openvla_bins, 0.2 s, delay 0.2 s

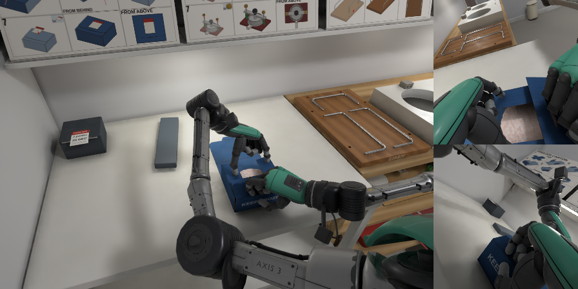R 94 134 681, -51 44 74, -70 -71 -7, 7, tips 18 31 106, 18 62 107, 6 44 74, -10 40 66, -21 39 60. L 97 54 748, 17 91 37, -88 31 -37, 64, tips 17 9 122, 16 -97 126, 6 -44 75, -10 -41 66, -22 -39 60. Base. Camera 1406, 0 -77 -63

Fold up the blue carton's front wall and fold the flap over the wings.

128 128 129 137 136 146 13 128 128 128 128 128 128 128 128 128 128 128 128 128 128 128 128 128 128 128 128 128 168 128 128 128 128 129 128 128 128 128 128 128 128 128 128 128 128 128 128
